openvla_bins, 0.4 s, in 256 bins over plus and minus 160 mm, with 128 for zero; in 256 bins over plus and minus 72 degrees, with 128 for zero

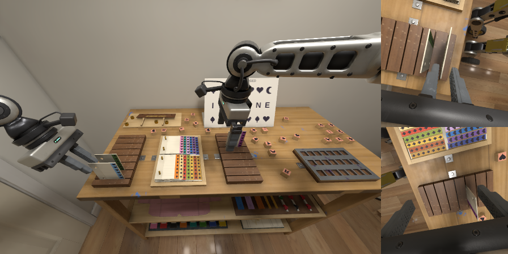R 109 18 399, 0 76 65, -2 -65 76, 110. L -297 112 373, 41 69 60, 3 64 -76, 20. Base. Head -2 40. Camera 431, 0 -76 -65

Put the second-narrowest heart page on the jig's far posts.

128 128 128 128 128 128 255 128 128 128 128 128 128 0 128 128 128 128 128
